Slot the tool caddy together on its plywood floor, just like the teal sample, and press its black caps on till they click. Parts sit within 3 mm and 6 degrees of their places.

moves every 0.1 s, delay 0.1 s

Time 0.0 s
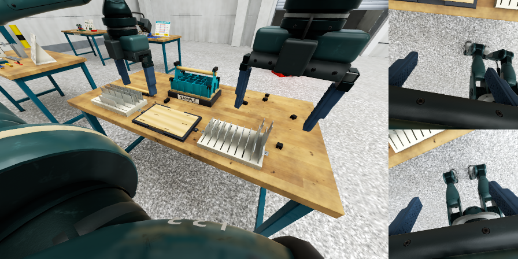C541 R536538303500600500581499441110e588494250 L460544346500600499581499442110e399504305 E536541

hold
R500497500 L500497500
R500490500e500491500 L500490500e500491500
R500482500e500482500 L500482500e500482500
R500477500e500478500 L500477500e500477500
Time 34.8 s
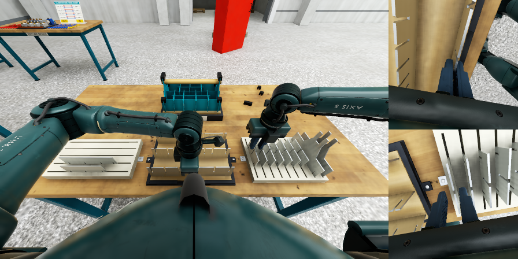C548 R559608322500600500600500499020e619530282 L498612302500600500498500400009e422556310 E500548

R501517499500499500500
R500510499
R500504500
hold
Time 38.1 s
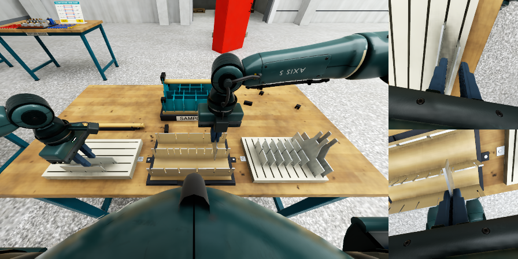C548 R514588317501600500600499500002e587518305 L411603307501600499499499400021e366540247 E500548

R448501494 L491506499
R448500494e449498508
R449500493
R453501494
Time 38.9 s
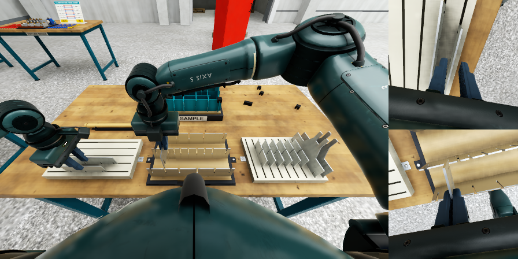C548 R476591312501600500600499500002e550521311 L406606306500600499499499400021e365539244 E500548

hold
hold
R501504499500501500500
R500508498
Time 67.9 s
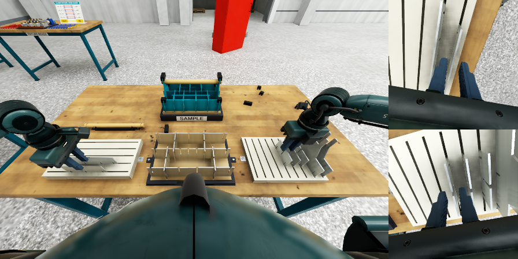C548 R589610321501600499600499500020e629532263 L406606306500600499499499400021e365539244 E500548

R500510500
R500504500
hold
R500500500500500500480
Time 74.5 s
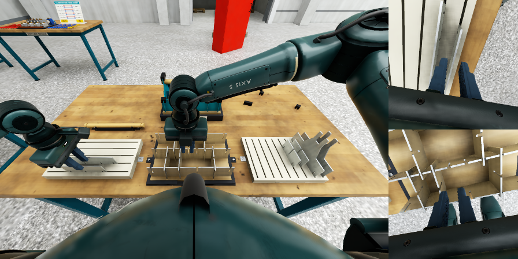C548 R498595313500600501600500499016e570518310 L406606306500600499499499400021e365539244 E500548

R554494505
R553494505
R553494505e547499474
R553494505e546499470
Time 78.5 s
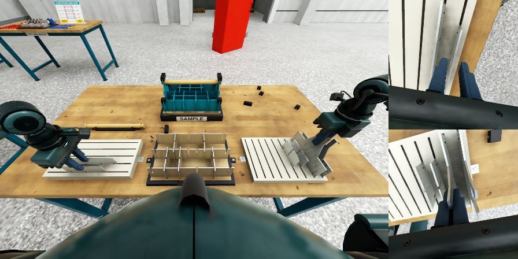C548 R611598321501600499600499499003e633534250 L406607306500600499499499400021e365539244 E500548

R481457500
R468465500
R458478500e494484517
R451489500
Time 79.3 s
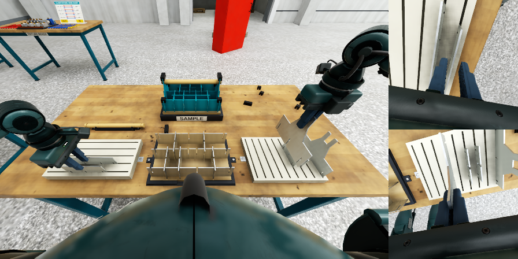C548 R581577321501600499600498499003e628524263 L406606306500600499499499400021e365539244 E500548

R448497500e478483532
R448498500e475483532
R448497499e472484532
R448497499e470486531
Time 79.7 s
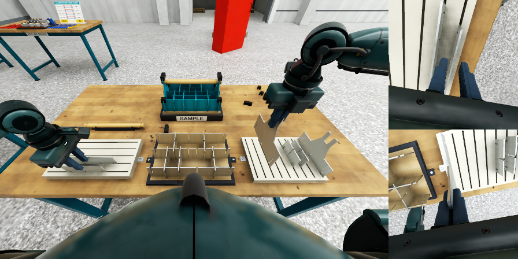C548 R559576322501600499600499499003e618516277 L406606306500600499499499400021e365539243 E500548

R448498500e467487530
R449499500e463488529
R448498500e460490527
R448499499e458492525
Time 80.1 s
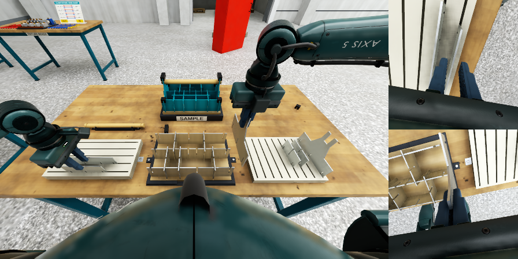C548 R536575322501600499600499499003e603510291 L406606306500600499499499400021e365539243 E500548

R448500499e456493522
R449500500e455495519
R449500499e454497516
R448500499e453499514
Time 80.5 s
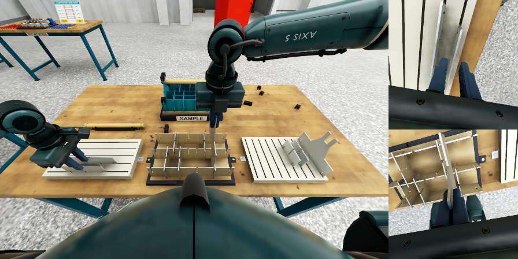C548 R513575322501600500600498499003e584507302 L406606306500600499499499400021e365539244 E500548

R448500500e452500511
R449500500e452501507
R449500499
R449500499
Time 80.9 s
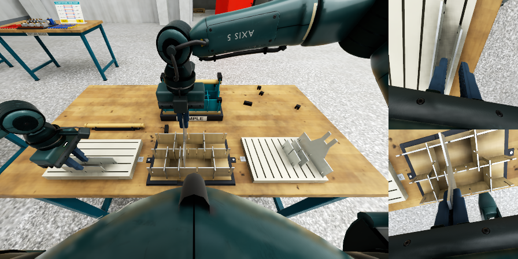C548 R490575322501600500600499499003e562507307 L406606306500600499499499400021e365539244 E500548

R450500500
R454501500
R468506500
R483511500
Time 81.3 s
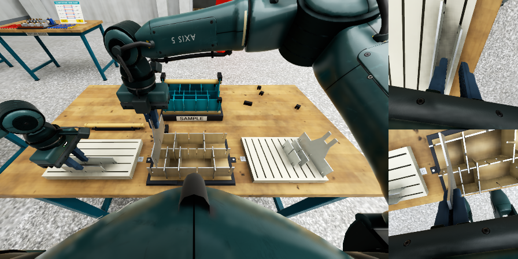C548 R469576321501600500600499499003e541510307 L406606306500600499499499400021e365539244 E500548

R494508501
hold
hold
hold
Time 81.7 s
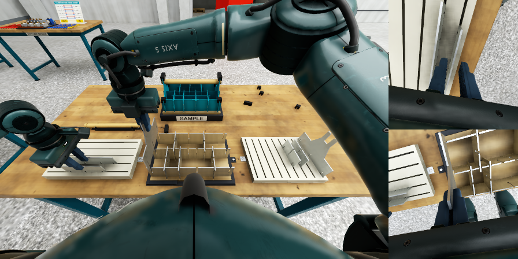C548 R464579321501600500600499499003e536513306 L406606306500600499499499400021e365539244 E500548

R500504500
R500509500
R500511500
R500511500
R500512500
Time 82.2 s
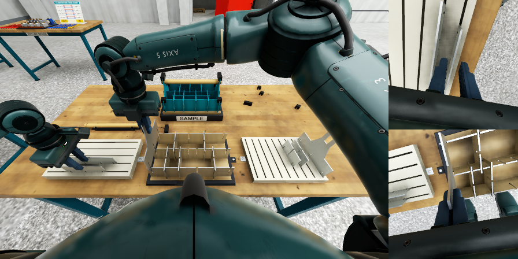C548 R464582321501600500600499499003e536514307 L406606306500600499499499400021e365539243 E500548

R501512500
R500512500
R500512500
R500512500
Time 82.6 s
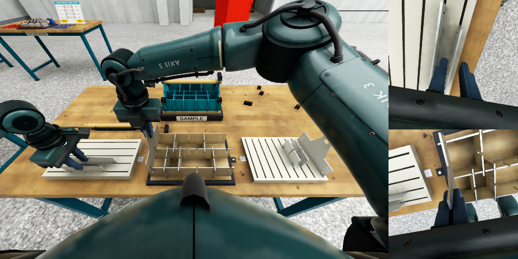C548 R464587321501600500600499499003e536517307 L406606306500600499499499400021e365539243 E500548

R500512500e499503500
R500514500e498503500
R500516500
R500518500
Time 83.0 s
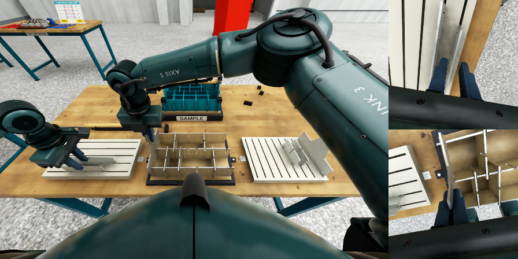C548 R464593322501600500600499499003e535519308 L406606306500600499499499400021e365539243 E500548

R500516500
R500509500
hold
hold
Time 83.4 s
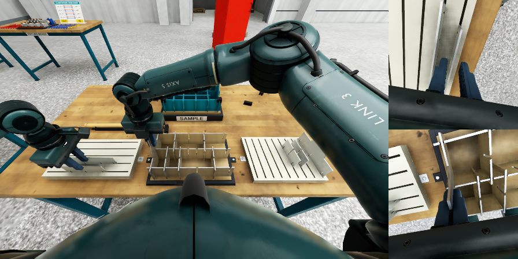C548 R464599321501600500600499499003e534522308 L405606306500600499499499400021e365539244 E500548

hold
R500503500500500501514
hold
R500502500500500500500
hold
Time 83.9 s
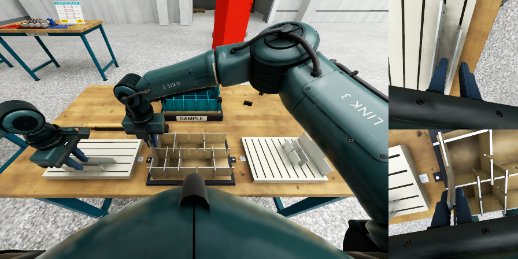C548 R464600321500600500600500499010e535522309 L406606306500600499499499400021e365539244 E500548

R500493500
R500484500
R500472500
R500460500
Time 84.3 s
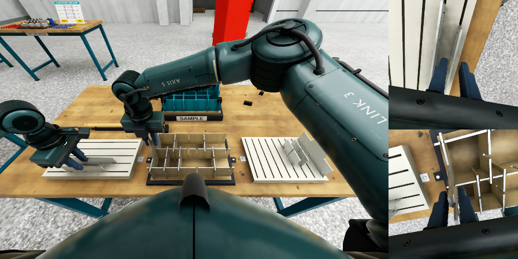C548 R464596321501600500600499499017e535521308 L406606306500600499499499400021e365539243 E500548

R508459500500500500503
R521470500
R535487501
R545502501e542492504
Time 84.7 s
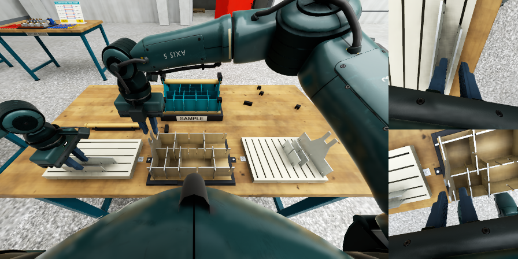C548 R467582322501600500600499499020e541513307 L406606306500600499499499400021e365539244 E500548

R549509501e546495502
R550510501e547498500
R551511501e547500498
R551510500e547501495
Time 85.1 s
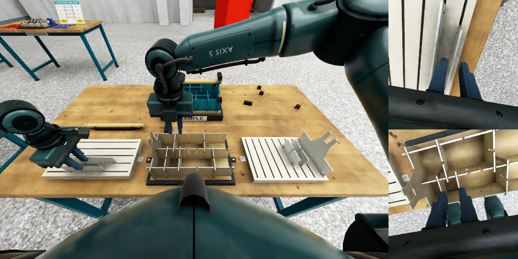C548 R486582322500600500600500499020e561510308 L406606306500600499499499400021e365539243 E500548

R551510500e546502492
R551510501e545504489
R551510501e545505486
R551510501e544506483
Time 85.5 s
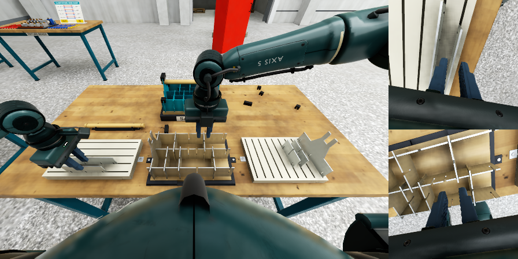C548 R511588322500600500600500499020e581511304 L406606306500600499499499400021e365539244 E500548

R551509501e542507480
R551509501e541508477
R551510501e539509475
R550510500
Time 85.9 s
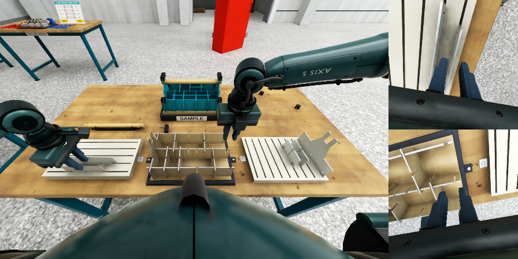C548 R531591322500600500600500499020e601514295 L406606306500600499499499400021e365539243 E500548

R551510500
R551510501
R551510501
R551510501e525511468
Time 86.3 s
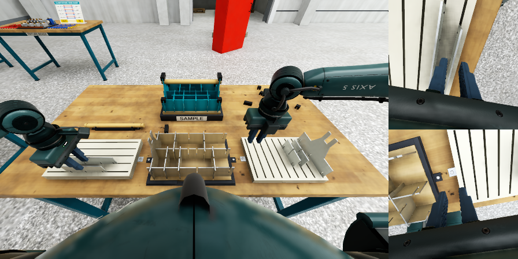C548 R556596321500600500600500499020e617520282 L406606306500600499499499400021e365539243 E500548

R551510501e522512468
R550509501e520519468
R550509501
R549509501
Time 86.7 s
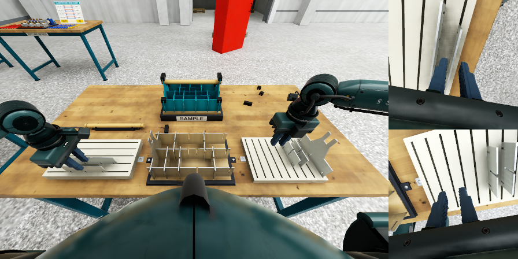C548 R578601321500600499600500499020e627527267 L406606306500600499499499400021e365539244 E500548

R540510500
R526512500
R513510500
hold
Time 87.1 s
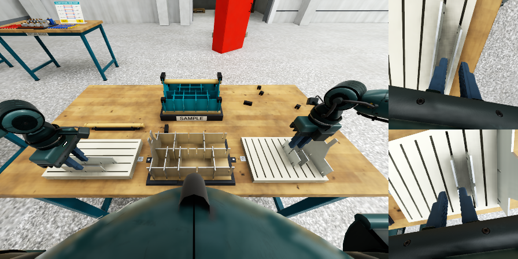C548 R595605321500600499600500500020e631532258 L405606306500600499499499400021e365539244 E500548

hold
hold
R500500501
R500501501
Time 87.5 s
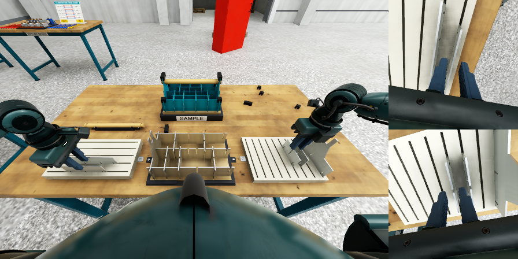C548 R597606321501600499600499499020e631532258 L406606306500600499499499400021e365539243 E500548

R500509500
R500517500
R500520500
R500518500
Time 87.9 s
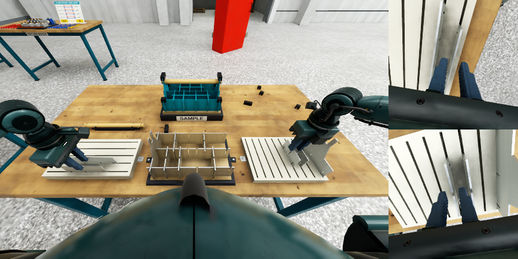C548 R597609321501600499600499499020e631533259 L406606306500600499499499400021e365539244 E500548

R500511500
hold
hold
R500500500500500500480
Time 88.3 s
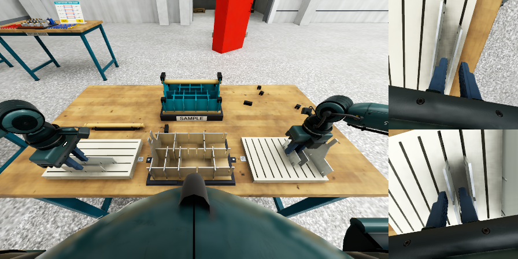C548 R597615321501600499600499499020e631534260 L406606306500600499499499400021e365539243 E500548

hold
hold
hold
hold
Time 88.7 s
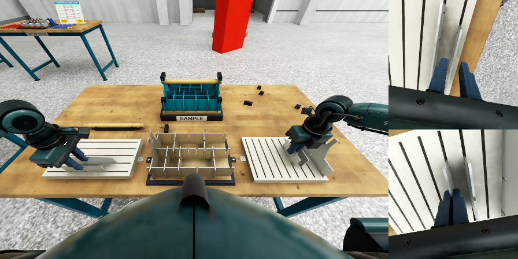C548 R597615321501600499600499499003e631534260 L406606306500600499499499400021e365539243 E500548

hold
R500498500
R500489500
R499479500
R494468499
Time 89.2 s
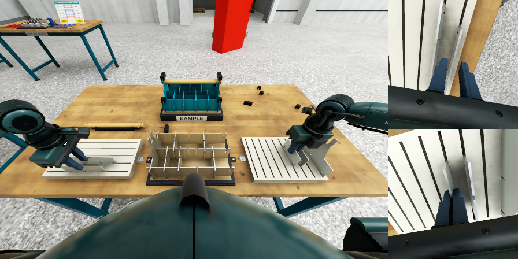C548 R597613321501600499600499500002e631533259 L406606306500600499499499400021e365539243 E500548

R486461498
R471469497
R458481495
R451488494
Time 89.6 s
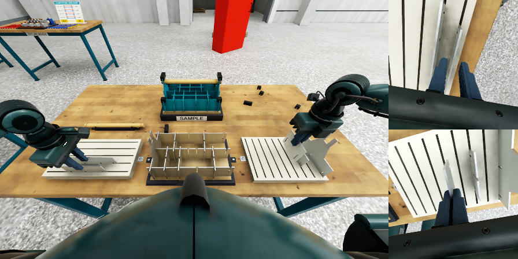C548 R592600321501600499600499499002e630531260 L406606306500600499499499400021e365539244 E500548

R450489494
R450489494
R449490494
R449490494e475485534
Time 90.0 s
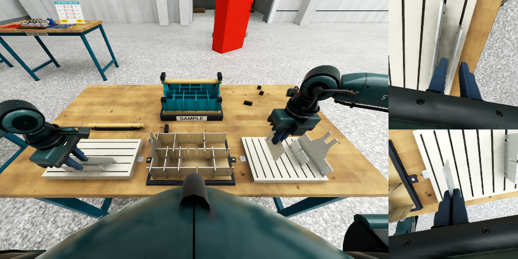C548 R568594319501600499600499499002e625526272 L406606306500600499499499400021e365539244 E500548

R450490494e473484533
R450490494e470486532
R450492494e465488532
R449494494e462489531
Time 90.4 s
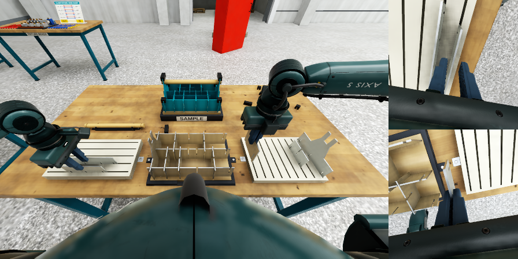C548 R546590316501600499600499499002e613520287 L406606306500600499499499400021e365539244 E500548

R449496494e459491529
R449499494e457494527
R450500494e455496524
R451501495e454498521
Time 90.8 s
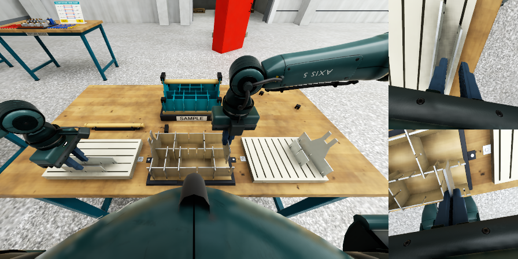C548 R523588314501600500600499499002e595516300 L406606306500600499499499400021e365539244 E500548

R455502495e458498516
R468507496e469502511
R483511498
R494508500
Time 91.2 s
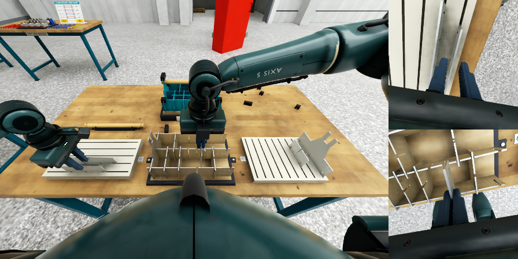C548 R505590312501600500600499499002e577516307 L406606306500600499499499400021e365539244 E500548

hold
R500500500
hold
hold
R500504500
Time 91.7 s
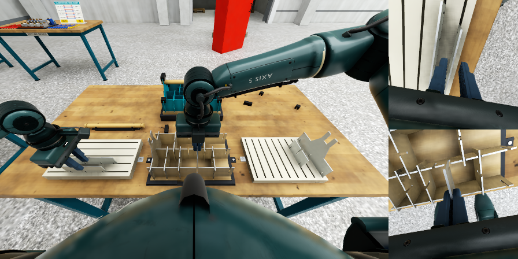C548 R503592312501600500600499499002e575517308 L406606306500600499499499400021e365539244 E500548

R500509500
R500511500
R500512500
R500515500
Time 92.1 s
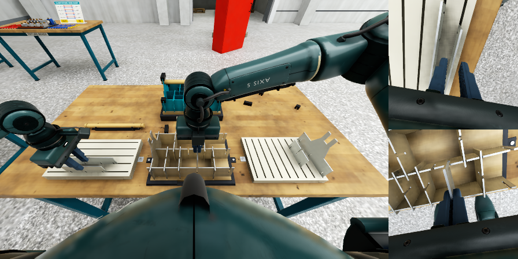C548 R503595312501600500600499499002e575519309 L406606306500600499499499400021e365539244 E500548

R500517500
R500518500
R500518500
R500518500
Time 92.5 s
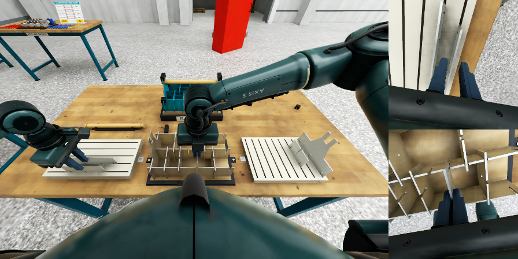C548 R503601312501600500600499499002e574523310 L406606306500600499499499400021e365539244 E500548

R500518500
R500517500
R500515500
R500509500
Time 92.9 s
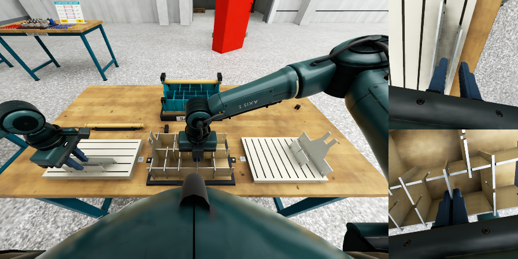C548 R503610312501600500600499499002e573527311 L406606306500600499499499400021e365539243 E500548

hold
hold
R500501500500500500518
hold
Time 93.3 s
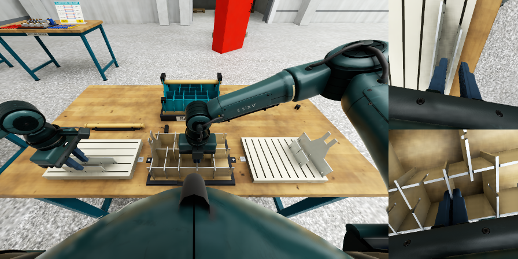C548 R503612312501600500600499499002e573528311 L406606306500600499499499400021e365539244 E500548

hold
hold
hold
hold
R500494500
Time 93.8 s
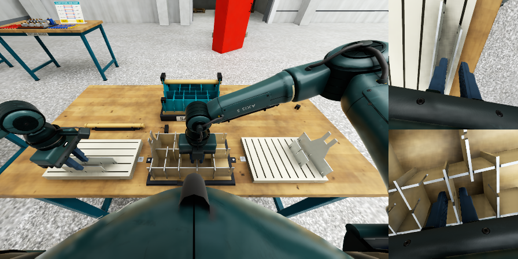C548 R503612312501600500600499499020e573529311 L406606306500600499499499400021e365539244 E500548

R500485500
R503474501
R508463501e512478493
R520465502500500500496e523477489
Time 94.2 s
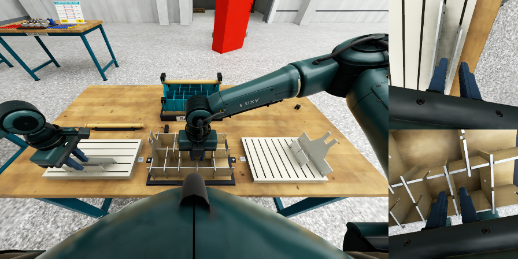C548 R504606312501600500600499499020e574525310 L406606306500600499499499400021e365539244 E500548

R536478503
R548489504
R551493505
R550494505
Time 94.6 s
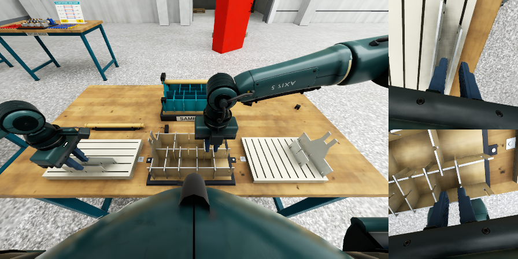C548 R518595313500600500600500499016e589519304 L406606306500600499499499400021e365539244 E500548

R550494505e543500470
R551494505e540500467
R551494504
R550494504
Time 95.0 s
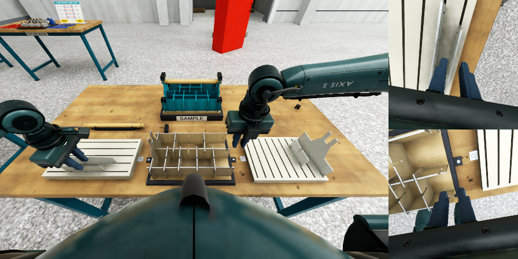C548 R537592315500600500600500499016e609519290 L406606306500600499499499400021e365539243 E500548

R550494505
R550494506
R550493506e523508465
R551493505e519508466
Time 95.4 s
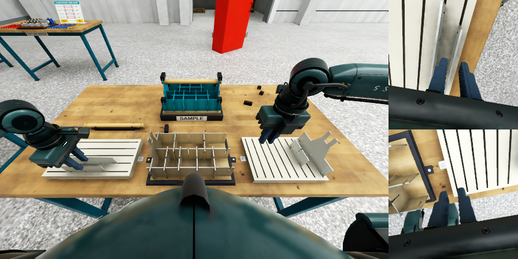C548 R562589317500600499600500499016e623523274 L406606306500600499499499400021e365539243 E500548

R551494504e515510469
R550494505e512511472
R550494505e510510474
R550494505
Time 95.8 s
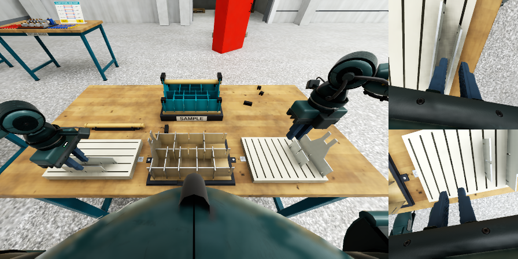C548 R584587319500600499600500499016e630528260 L406606306500600499499499400021e365539244 E500548

R551494505
R550495505
R548497505
R539501504
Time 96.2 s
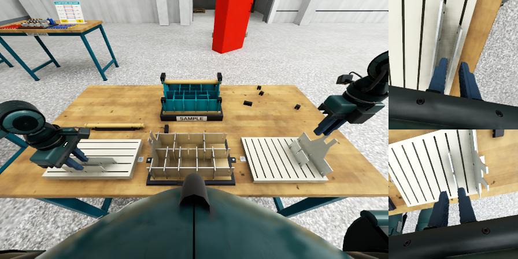C548 R606584320500600499600500499016e633532251 L406606306500600499499499400021e365539244 E500548

R526507503
R513508502
R505504501
hold
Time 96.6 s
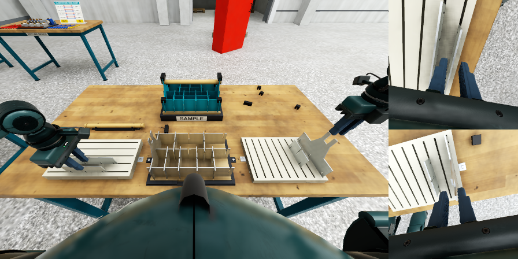C548 R619586321500600499600500499016e633534248 L405606306500600499499499400021e365539244 E500548

hold
hold
R499510500
R499520500
R500526500
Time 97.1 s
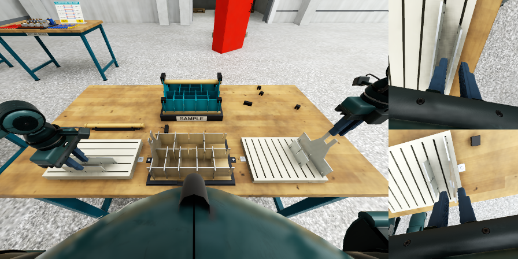C548 R619587322501600499600499499016e633534248 L406606306500600499499499400021e365539244 E500548

R500527500
R500525500
R500520500
R500512500
